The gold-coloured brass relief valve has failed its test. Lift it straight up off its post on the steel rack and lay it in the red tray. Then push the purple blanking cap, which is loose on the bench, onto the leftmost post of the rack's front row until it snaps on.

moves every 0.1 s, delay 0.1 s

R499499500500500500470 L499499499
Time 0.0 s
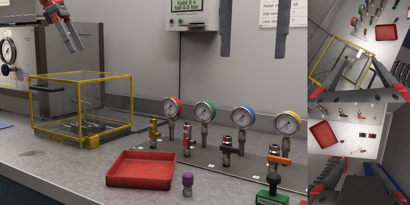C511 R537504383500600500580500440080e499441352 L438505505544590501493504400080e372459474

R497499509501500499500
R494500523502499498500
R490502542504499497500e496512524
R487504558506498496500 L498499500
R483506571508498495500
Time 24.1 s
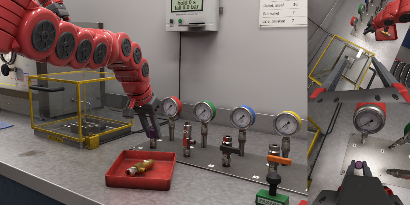C511 R498570489525587543586500450022e461501415 L438505505544590501493504400080e373460474

R500498499
R500496499
hold
R500495499
hold
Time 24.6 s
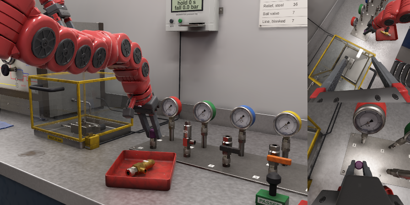C511 R498570489524587542586500450022e460502415 L438505506544590501493504400080e373460474

hold
R500497499499500500523
R499496498499499500540
R496487494499499500540
R492476488499499500540
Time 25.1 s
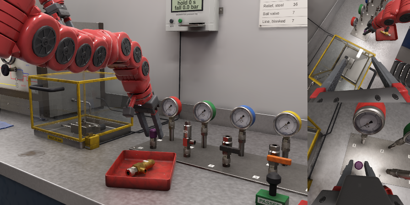C511 R498569489524588542586500450042e460501415 L438505506544590501493504400080e373460474

R488462480500500500531
R484453475
R483448471
R482449470
R484456472
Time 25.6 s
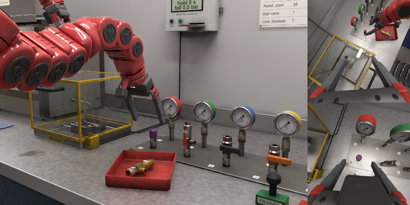C511 R493554481525587542587500450080e450503412 L438505506544590501493504400080e373460474

R487465477
R491478484 L500499499
hold
hold
R499498498
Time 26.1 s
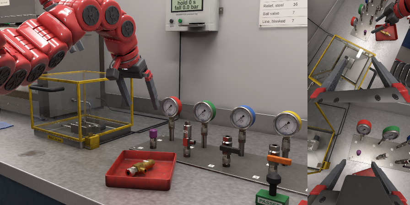C511 R489543474524588542587500450080e440499412 L438505506544590501493504400080e373460474

hold
hold
hold
hold
hold
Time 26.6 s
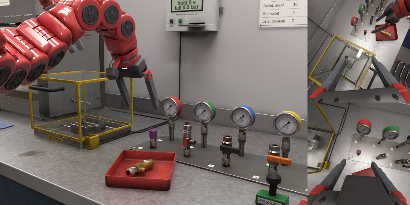C511 R489543474524588541587500450080e440499412 L438505506544590501493504400080e373460474

hold
hold
hold
hold
hold
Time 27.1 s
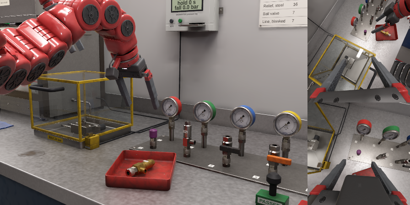C511 R489543474524588541587500450080e440499412 L438505506544590501493504400080e373460474

done
